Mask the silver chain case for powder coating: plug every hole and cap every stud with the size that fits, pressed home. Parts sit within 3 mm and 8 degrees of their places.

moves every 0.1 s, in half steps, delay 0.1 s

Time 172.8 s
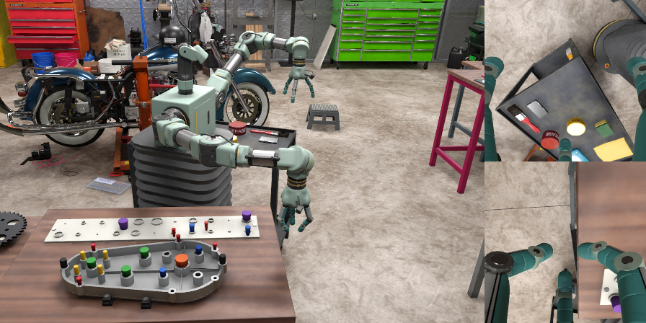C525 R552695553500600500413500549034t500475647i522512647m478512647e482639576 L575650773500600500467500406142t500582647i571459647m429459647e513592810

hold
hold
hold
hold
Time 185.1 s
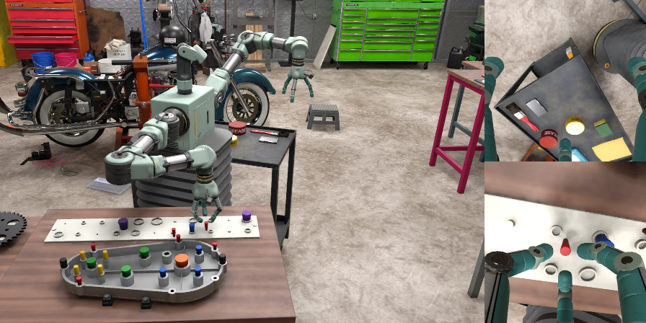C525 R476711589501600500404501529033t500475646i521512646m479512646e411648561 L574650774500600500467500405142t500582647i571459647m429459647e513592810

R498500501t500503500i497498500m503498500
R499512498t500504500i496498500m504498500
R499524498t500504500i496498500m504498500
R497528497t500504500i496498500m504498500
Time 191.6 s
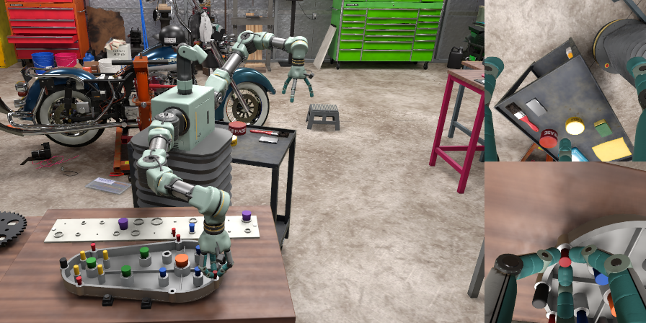C525 R488708511500600500404500529013t500485646i513506646m489507645e436649559 L574650774500600500467500405142t500582647i571459647m429459647e513592810

R469466584t500487501i512508500
R462478610t500491501i509506501m491505501
R457490620i504502501
R455496625m497501500
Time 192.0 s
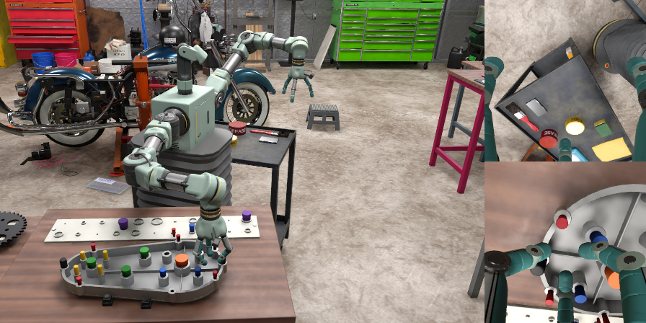C525 R484702522500600499404500529038t500472646i524514646m478513646e424648559 L574650774500600500467500405142t500582647i571459647m429459647e513592810

R455498625
R455498627m499500500
R457498627
R455500627
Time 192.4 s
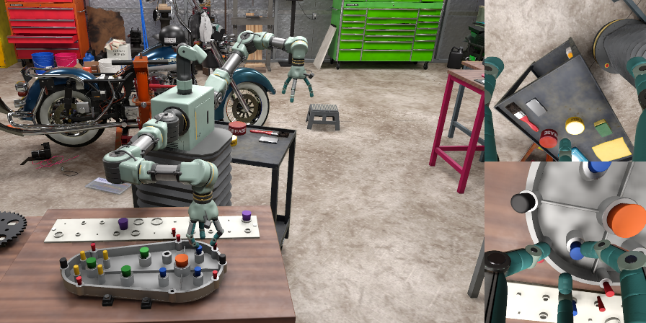C525 R477702543500600499404501529041t500472647i525514647m476514646e409647562 L574650774500600500467500405142t500582647i571459647m429459647e513592810

R455500625
R455504625
R456510623
R460520611
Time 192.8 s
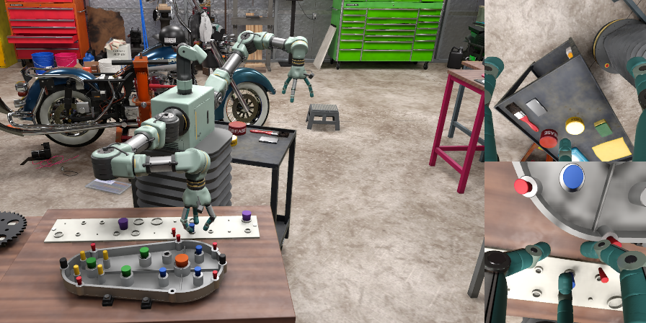C525 R470702565500600499404500529041t500472647i525514647m475514646e399646565 L574650774500600500467500405142t500582647i571459647m429459647e513592810

R465528596
R474536569
R482538545
R491528522
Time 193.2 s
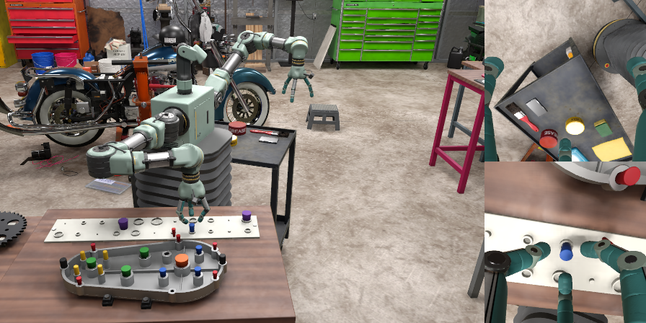C525 R464707582500600499404500529041t500472647i525514647m475514646e395646566 L574650774500600500467500405142t500582647i571459647m429459647e513592810

hold
hold
hold
hold
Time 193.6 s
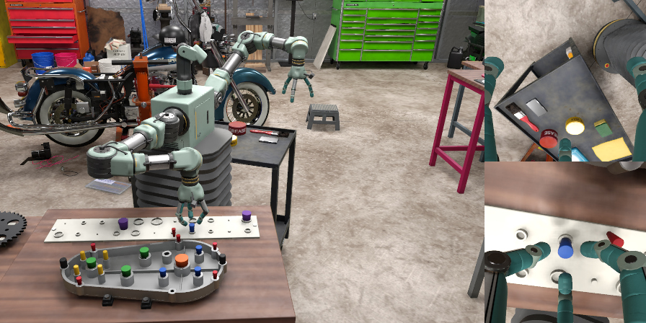C525 R463711585500600500404500529041t500472647i525514647m475514646e395646566 L574650774500600500467500405142t500582647i571459647m429459647e513592810

hold
hold
R499498498
R499498496
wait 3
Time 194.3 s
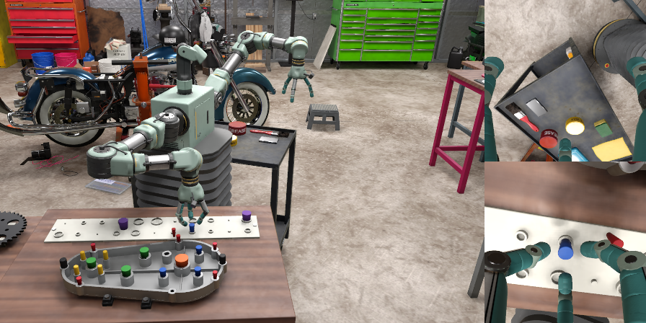C525 R463711584500600500404500529041t500472647i525514647m475514646e395646566 L574650774500600500467500405142t500582647i571459647m429459647e513592810

R497512503t500504500i496498500m503498500e503508497
R497524503t500505500i495498500m504498500e503508497
R497528503t500505500i495497500m504498500e505508496
R496522501t500505500i495497500m504498500
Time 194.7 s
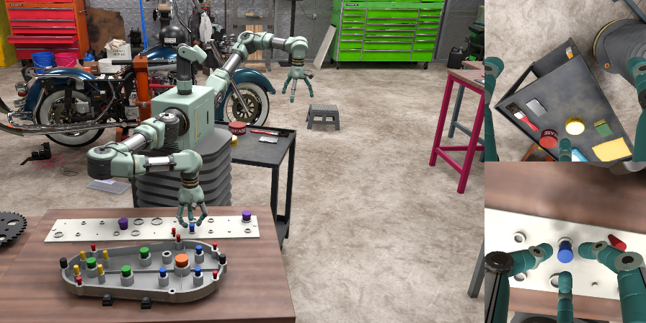C525 R463714585500600500404500529034t500476647i522513647m478513647e395647566 L574650774500600500467500405142t500582647i571459647m429459647e513593810

R498512501t500505500i495497500m504497500
Rt500505500i495497500m504497500
Rt500505500i495497500m504497500
R498496501t500505500i495497500m504498500
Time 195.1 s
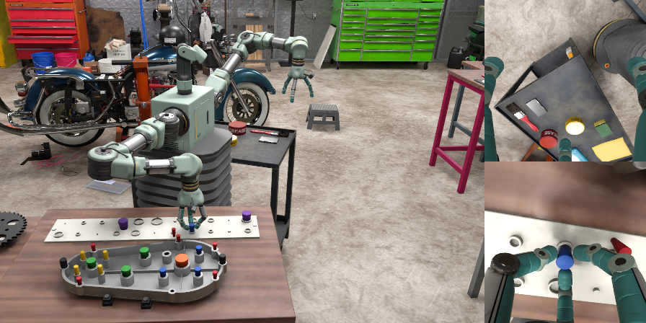C525 R463716585500600500404500529022t500482647i516509647m482510647e395647566 L574650774500600500467500405142t500582647i571459647m429459647e513592810

R498486501t500505500i495497500m504498500
R497470499t500500499i499499499m505498500
R493446486t500503498i495497497m504498498
R486428467t500506496i491495494m508495495
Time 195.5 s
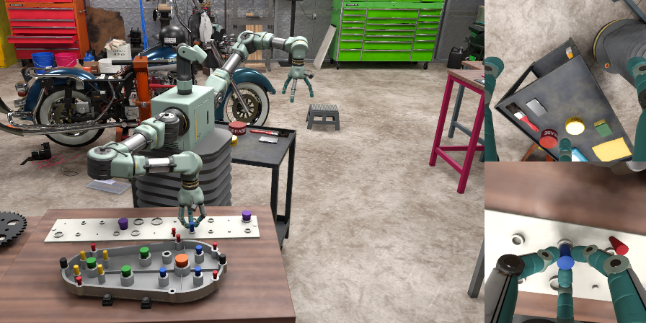C525 R463713584500600500404500529017t500484647i514508648m485509648e395647566 L574650774500600500467500405142t500582647i571459647m429459647e513592810

R476424436t500506498i491496496m506496496
R466432408t500505498i493497497m505497497e458496520
R460450387
R457464377i494496497m506497497
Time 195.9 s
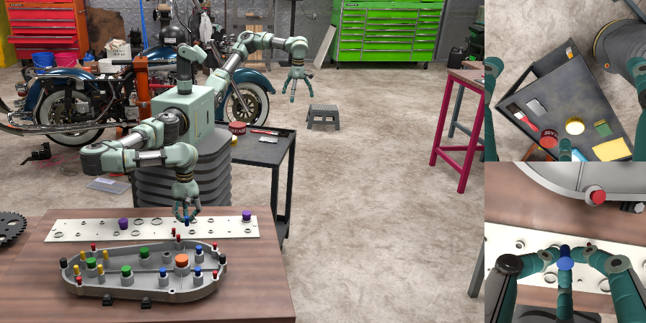C525 R459701573500600500404500529016t500485646i513508647m485508646e389645569 L574650774500600500467500405142t500582647i571459647m429459647e513592810

R455480374t500505498i493495497m507496497
R455492374t500506498i492495496m508496496
R459504383
R465516400t500506497e507504495
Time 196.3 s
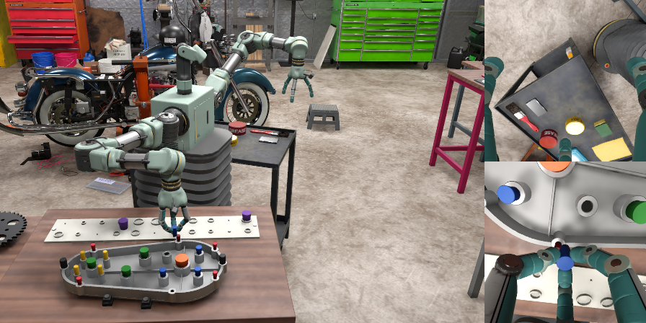C525 R451698551500600501404500529015t500485646i513507647m485508646e385643572 L574650774500600500467500405142t500582647i571459647m429459647e513592810

R476524434m507495496e507508495
R487526464
R493518488
Rt500505498i493496496m506496497
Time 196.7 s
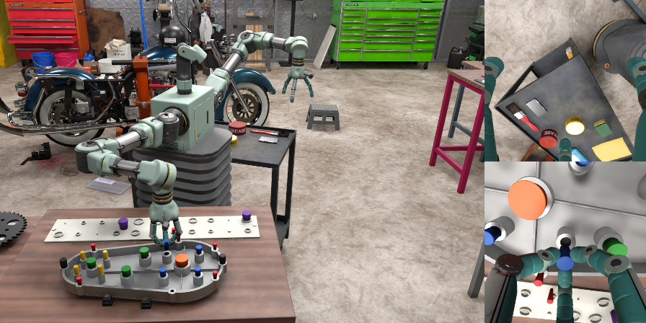C525 R448702539500600501404500529015t500485646i513507647m485508646e385644572 L574650773500600500467500405142t500582647i571459647m429459647e513592810

R499500503t500504498i494497497m505497498
hold
hold
hold
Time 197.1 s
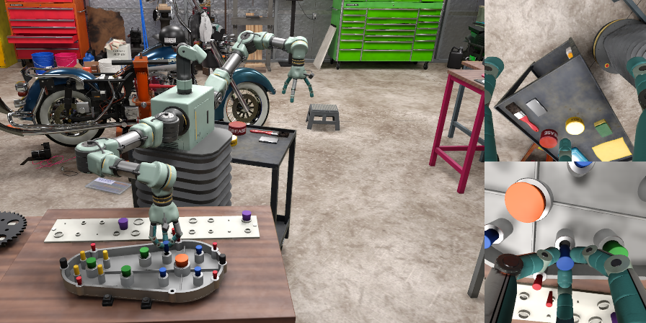C525 R448703539500600500404500529016t500485646i513507647m485508646e385644572 L574650774500600500467500405142t500582647i571459647m429459647e513592810

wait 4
R497502503
R497508503
R497516503
R499518503
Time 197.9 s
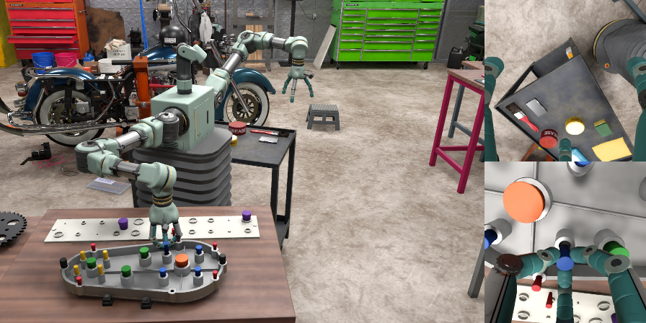C525 R447704539500600500404500529016t500485646i513507647m485508646e385644572 L574650774500600500467500405142t500582647i571459647m429459647e513592810

R499514503
hold
hold
hold
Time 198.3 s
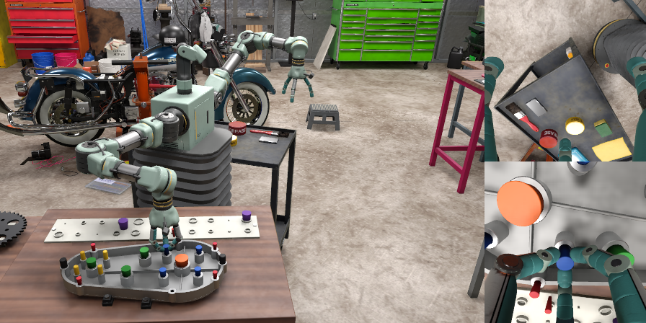C525 R447707539500600500404500529016t500485646i513507647m485508646e385644572 L574650774500600500467500405142t500582647i571459647m429459647e513592810

R499508503t500506498i492495496m508495496
R499518503t500512495i485491492m515491492
R498522501t500518490i478487485m522487485
R499522503t500520489i476486483m523487484
R499532503t500521488i473485481m525485482
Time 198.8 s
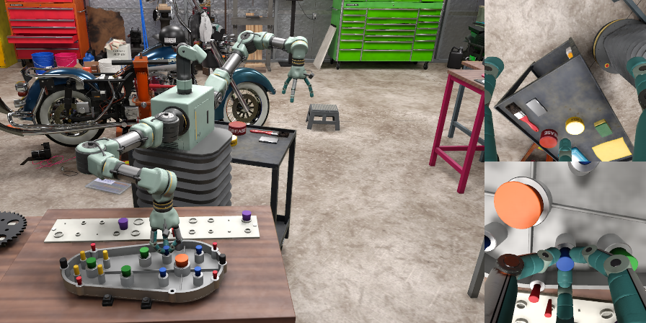C525 R448709539500600500404500529013t500486646i513507646m486508645e385645572 L574650774500600500467500405142t500582647i571459647m429459647e513592810

R497542503t500523487i471484478m528484480
R496542501t500524485i469483476m528483478
R496536501i469483477m528483479
R496514501t500523486
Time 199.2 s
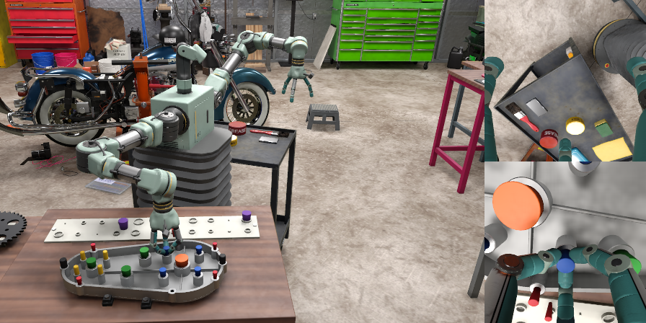C525 R448710539501600498404502529012t500487645i513507645m488508644e385645572 L574650775500600500467500406142t500582647i571459647m429459647e513592810

R496492501
R496488501
hold
R497490503
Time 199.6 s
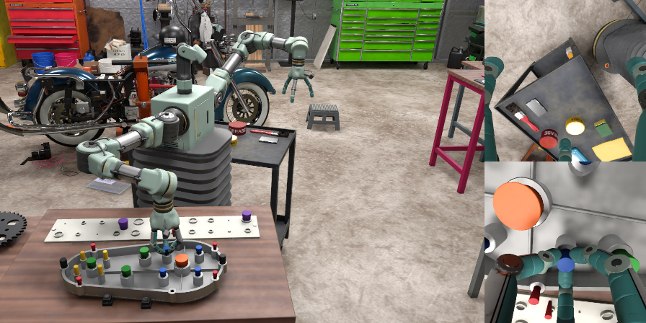C525 R448709539500600500404500529013t500487645i512507645m487508645e385644572 L574650773500600500467500406142t500582647i571459647m429459647e513592809

Rt500521488i472484480m527484481
Rt500524485i470483476m529483477
Rt500519489i476487483m523487484
R499496503t500507497i491495496m509495496
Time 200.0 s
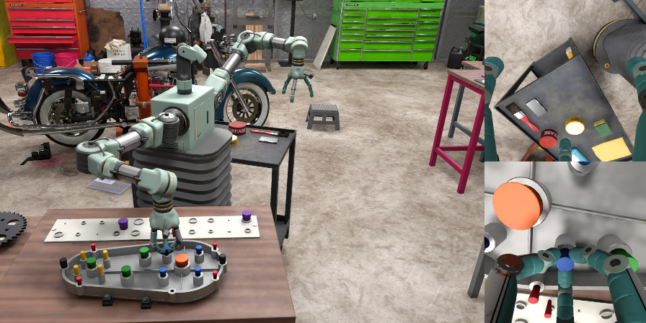C525 R448709539500600500404500529013t500486645i512506646m487508645e385644572 L574650774500600500467500405142t500582647i571459647m429459647e513592810

R499498503t500499500i500501500m499500500
Rt500498500i502501500m498501500
R498494505t500497499i502501499m498501499
R498476505t500497499i503502499m497502499
R498460511t500492500i507505500m494504501e498504501
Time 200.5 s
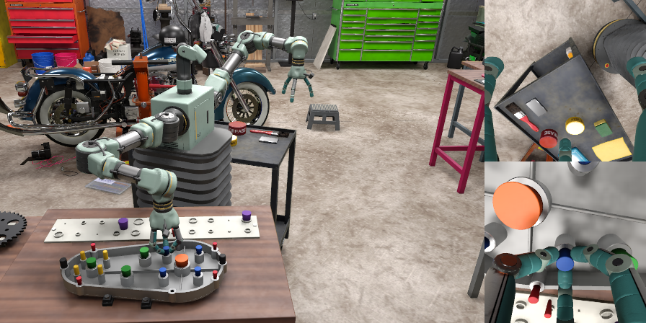C525 R448709539500600500404500529018t500483646i515508646m485509645e385644572 L574650774500600500467500405142t500582647i571459647m429459647e513592810

R497458539i508505500m495503501e489504506
R497468573t500495501i505503500m496502501
R498482603i502501501m498501501
R496494617
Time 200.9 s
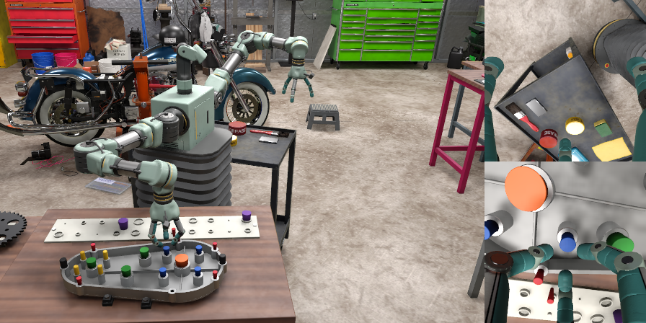C525 R448703544500600500404500529033t500475646i522512646m480512646e383644573 L574649773500600500467500405142t500582647i571459647m429459647e513592810

R497504620
R497512618
R497520608e490512508
R496528593e495514504
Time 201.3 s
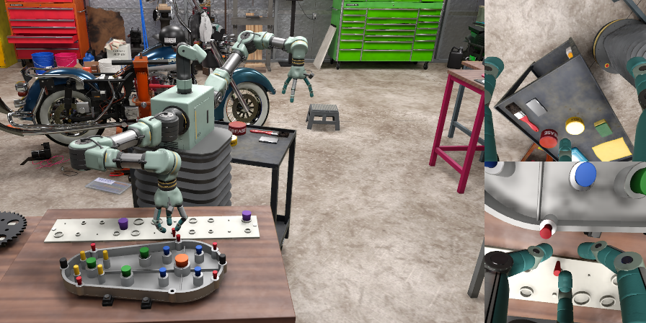C525 R447703564500600499404500529034t500475646i522512647m478513647e378644576 L574650774500600500467500405142t500582647i571459647m429459647e513592810

R497534567e500514500
R498534541e501510497
R499526520
hold
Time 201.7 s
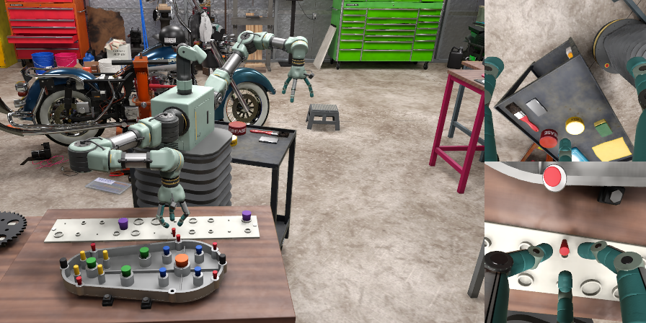C525 R447709577500600500404500529034t500475646i522512647m478513647e377646577 L574650774500600500467500405142t500582647i571459647m429459647e513592809

hold
hold
hold
R496510500t500504501i495497500m504497500
R496522500
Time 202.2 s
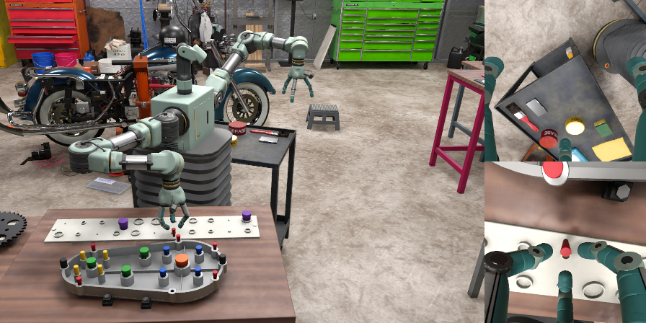C525 R447711578500600500404500529034t500475646i522512647m478513647e377647577 L574650774500600500467500405142t500582647i571459647m429459647e513592810

R496528500t500505500i495497500m505497500
R498524501t500506500i494497500m505498500
Rt500506500i495497500m505498500
Rt500506500i494497500m505497500
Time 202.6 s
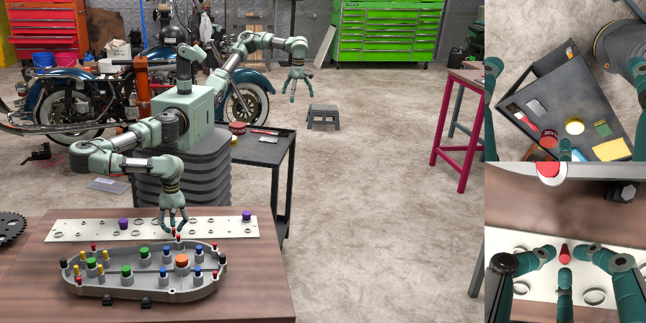C525 R447715578500600500404500529023t500481647i517509647m483510647e377647577 L574650774500600500467500405142t500582647i571459647m429459647e513592810

Rt500506500i494497500m505497500
R498498501t500506500i494497500m505497500
Rt500502499i498499499m505497499
R498496501t500503497i495497496m505497497
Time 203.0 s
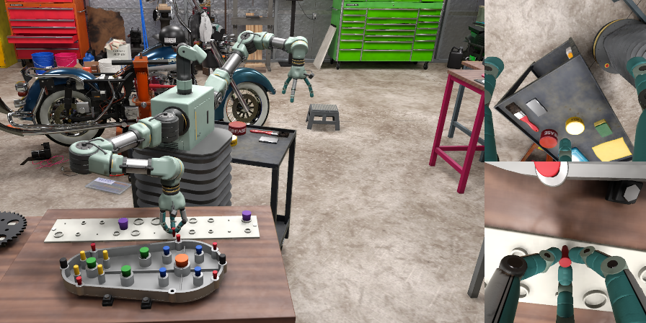C525 R447716578500600500404500529011t500487648i511507648m488507647e377647577 L574650774500600500467500405142t500582647i571459647m429459647e513592810

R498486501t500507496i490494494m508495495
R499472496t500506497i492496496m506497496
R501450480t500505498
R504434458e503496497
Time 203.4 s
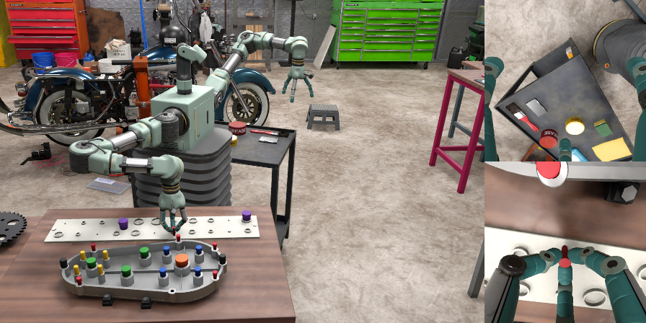C525 R447714578500600500404500529009t500487646i510506647m489506647e377647577 L574650774500600500467500405142t500582647i571459647m429459647e513592810

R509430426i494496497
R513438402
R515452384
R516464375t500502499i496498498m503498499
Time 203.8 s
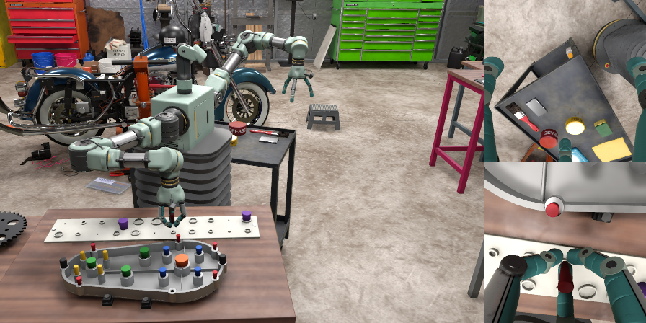C525 R449703567500600500404500529002t500490645i507504645m492505645e379645576 L574650774500600500467500405142t500582647i571459647m429459647e513592810

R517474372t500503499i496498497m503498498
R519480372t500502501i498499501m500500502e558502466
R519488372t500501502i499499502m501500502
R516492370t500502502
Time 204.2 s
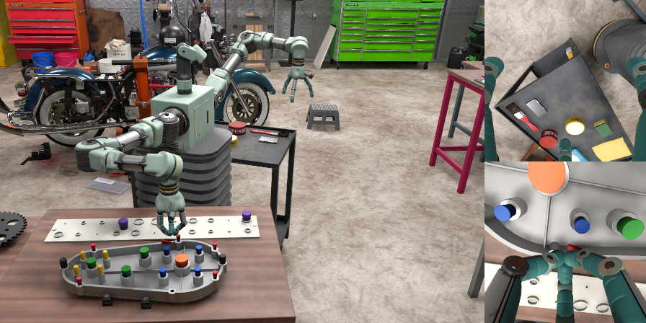C525 R452698545500600501404500529000t500491645i506504645m493504645e386643571 L574650774500600500467500405142t500582647i571459647m429459647e513592810

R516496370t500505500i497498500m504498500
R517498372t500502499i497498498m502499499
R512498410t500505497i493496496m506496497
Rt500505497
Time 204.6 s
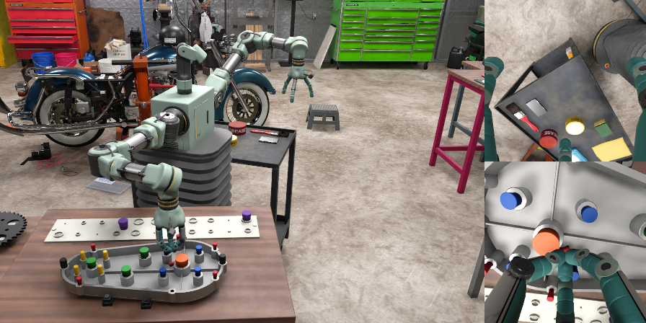C525 R455698522500600501404500529000t500492648i507504648m493504647e399644565 L574650774500600500467500405142t500582647i571459647m429459647e513592810

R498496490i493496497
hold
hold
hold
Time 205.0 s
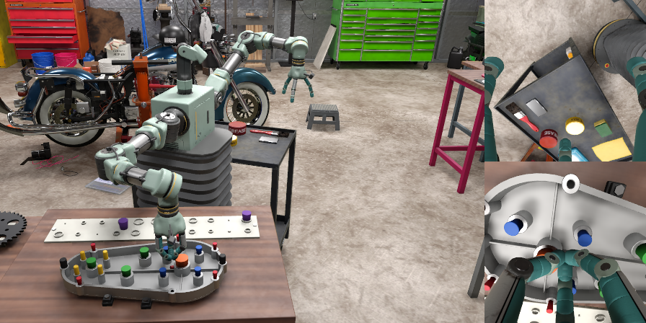C525 R456698516500600500404500529000t500492647i506503648m493504647e403645563 L574650773500600500467500405142t500582647i571459647m429459647e513592810

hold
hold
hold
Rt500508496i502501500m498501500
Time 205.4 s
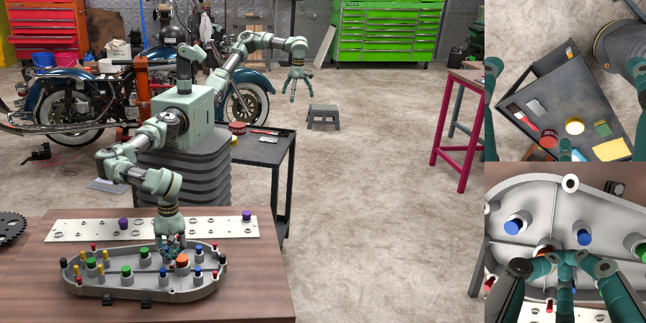C525 R456698516500600500404500529000t500492647i506503648m493504647e404645563 L574650774500600500467500405142t500582647i571459647m429459647e513592810

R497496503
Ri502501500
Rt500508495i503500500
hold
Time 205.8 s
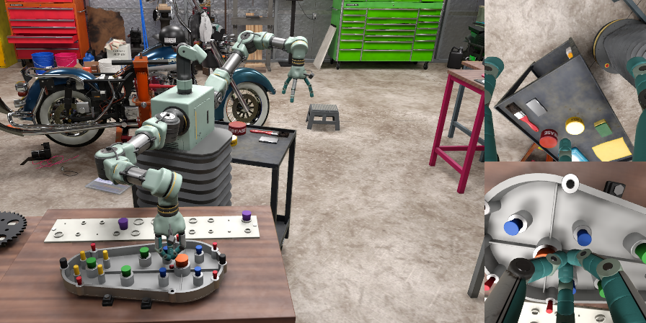C525 R456698516500600500404500529001t500495646i507506648m491506647e403645563 L574650774500600500467500405142t500582647i571459647m429459647e513592810

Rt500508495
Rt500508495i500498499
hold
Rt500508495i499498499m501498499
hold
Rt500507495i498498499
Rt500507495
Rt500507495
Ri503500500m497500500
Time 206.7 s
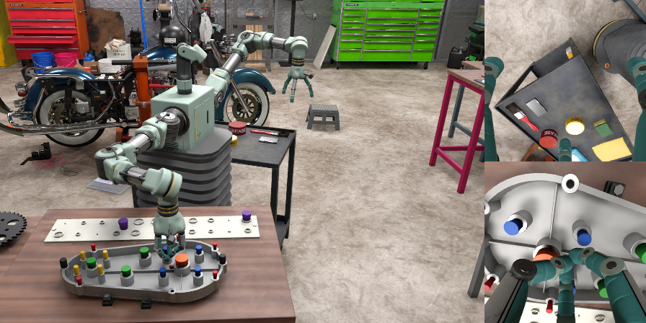C525 R456698516500600500404500529003t500502641i510508648m490508648e403645563 L574650774500600500467500405142t500582647i571459647m429459647e513592810

Rt500507495
Rt500507495i503500500m497500500
Rt500507494i502501500m498501500
Rt500507494i502501500m498501500
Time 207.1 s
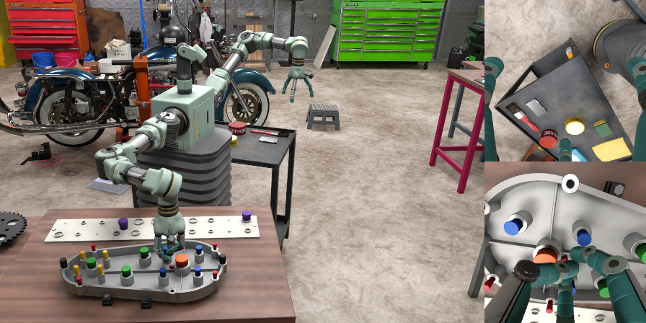C525 R456698516500600500404500529011t500510636i513508648m487508648e403645563 L574650774500600500467500405142t500582647i571459647m429459647e513592810

Rt500506494i502501500m498501500
Rt500505496i502501500m498501500
Rt500505496i502501500m498501500
Rt500505496i502501500m498501500
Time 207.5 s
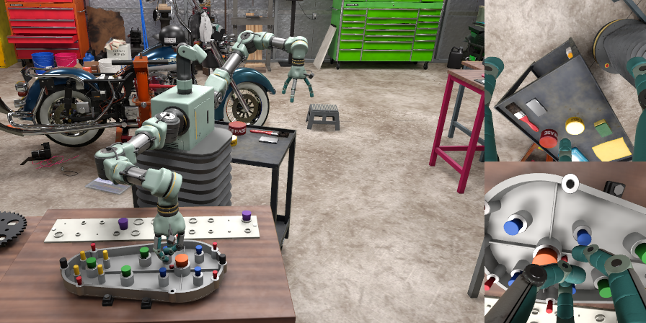C525 R456698516500600500404500529019t500517629i515509648m485509648e403645563 L574650774500600500467500405142t500582647i571459647m429459647e513592810

Ri502501500
Rt500502498
Rt500501498m500500499
Rt500501498i501500499m500500499
Rt500501498i500500499
R497496503499498498500t500504492i499499499
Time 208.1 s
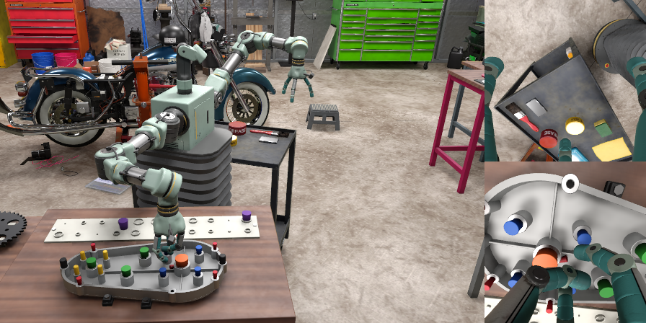C525 R456698516500600500404500529025t500522624i517510648m483510647e403645563 L574650774500600500467500405142t500582647i571459647m429459647e513592810

R492496512497486492500t500504492
R486496520495474487500t500504491
R480498527496464482500t500502492
R479498529495462481500t500502492
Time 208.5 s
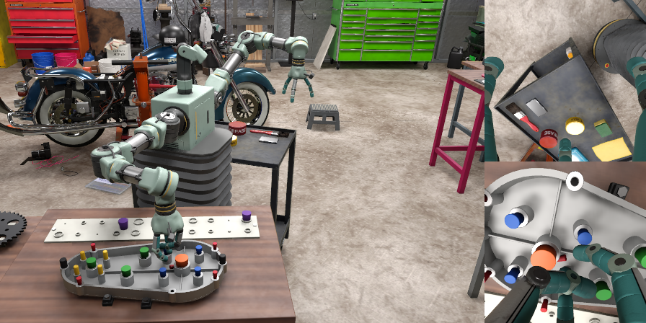C525 R455698517505600498402505520027t500527615i517509647m483510647e400644565 L574650773500600500467500405142t500582647i571459647m429459647e513592810

R479500531494460479500t500501491
R481500530494460479500t500501492
R481502530494460479500
R483504528495460481500
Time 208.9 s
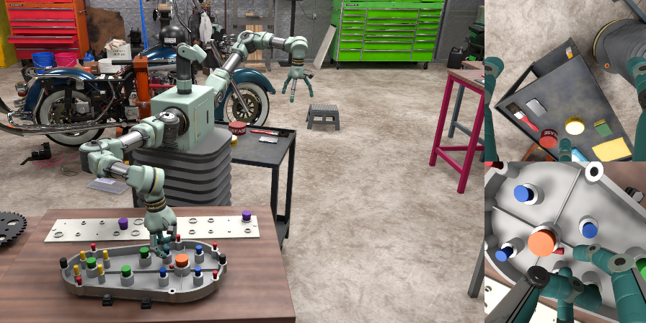C525 R452698522517598498402517496029t500528604i517509647m483510647e389643569 L574650774500600500467500405142t500582647i571459647m429459647e513592810

R484506525494460479500
R487508522494460479500e463512522
R488508519494462479500e467516521
R490510519493462481500
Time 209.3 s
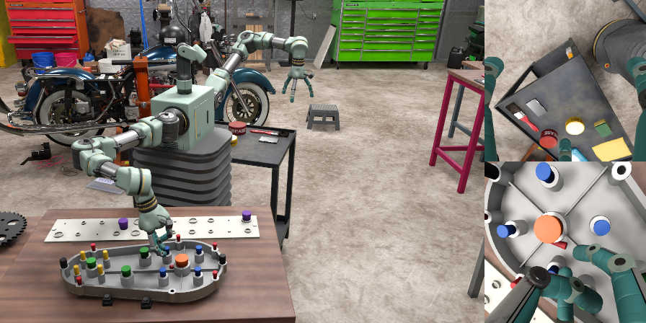C525 R450700526530596500408528472029t500529603i517509647m483510647e381643574 L574650774500600500467500405142t500582647i571459647m429459647e513592810

R492512518493460481500
R493514515495460481500
R494514513494460479500
R495514510494460479500
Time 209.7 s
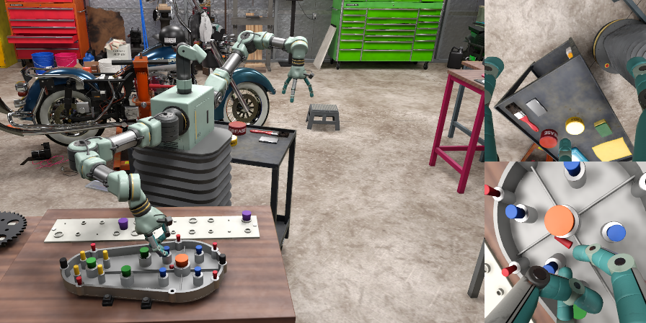C525 R449702529540592505421537450029t500529603i517509647m483510647e377645577 L574650774500600500467500405142t500582647i571459647m429459647e513592810

R499516509492460479500
R500516506493462481500
R500514506495474487500
R501510504
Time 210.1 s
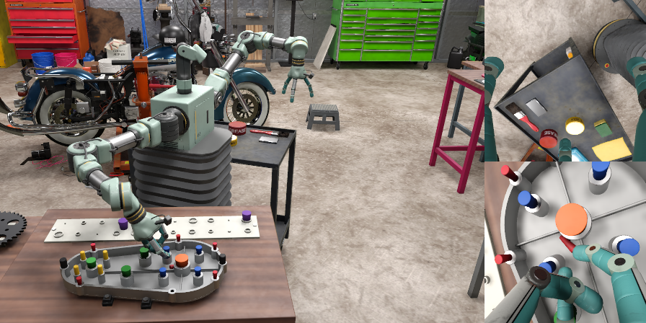C525 R449705530549587511440543433029t500529603i517509647m483510647e376648578 L574650774500600500467500405142t500582647i571459647m429459647e513592810

R501506504
hold
hold
hold
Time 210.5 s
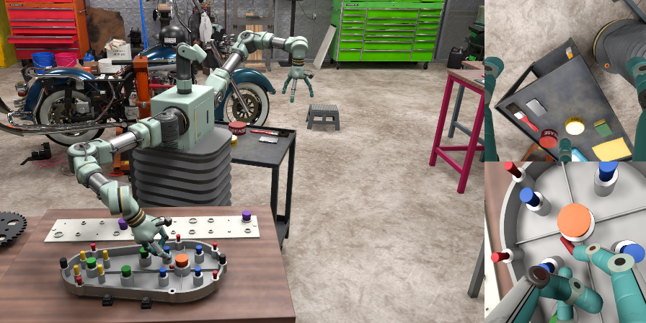C525 R449707531550586513443543430029t500529603i517509647m483510647e376649578 L574650774500600500467500405142t500582647i571459647m429459647e513592810

L497498503
Ri492496500m508495500
hold
hold
hold
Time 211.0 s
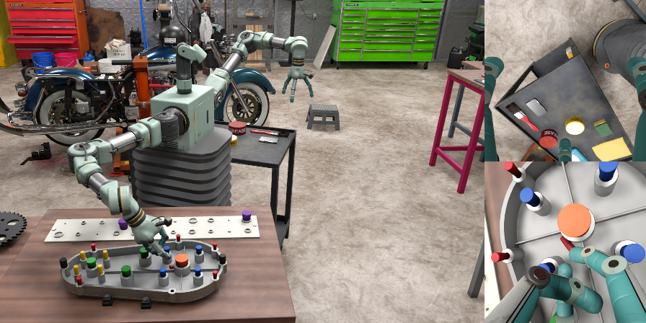C525 R449707531550586513443543430020t500529603i511506647m489506647e376649578 L574650774500600500467500405142t500582647i571459647m429459647e513592810

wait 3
Rt500500499
hold
hold
R501514504508504497500e507510495
R506528504512508498500t500500501e511518494
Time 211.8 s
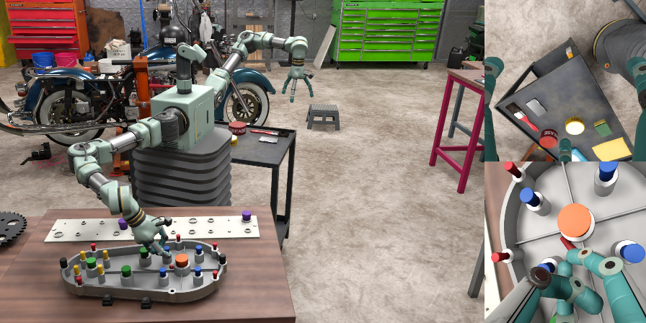C525 R449707531550586513443543430017t500529602i509505647m491505647e376649578 L574650774500600500467500405142t500582647i571459647m429459647e513592810

R510538505512508498500
R510534505t500499498
R506530504
R504522505
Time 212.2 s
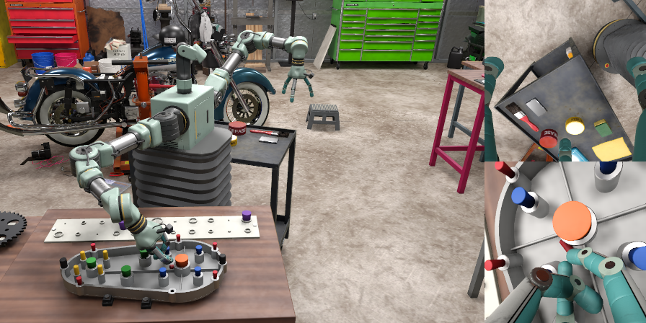C525 R451712531551584516441548435016t500528602i509505647m491505647e378651577 L574649774500600500467500405142t500582647i571459647m429459647e513592810

R501514504
R501508504
Rt500500501
Ri499500499
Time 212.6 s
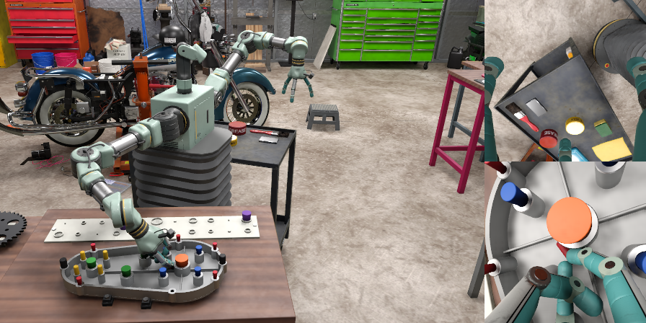C525 R452716531551584516441548436016t500528600i509505647m491505647e378652576 L574650774500600500467500405142t500582647i571459647m429459647e513592810

R499500503t500501502m501500500
Ri497501498m502501499
Ri496501498
Rt500500498i495502499m503502499
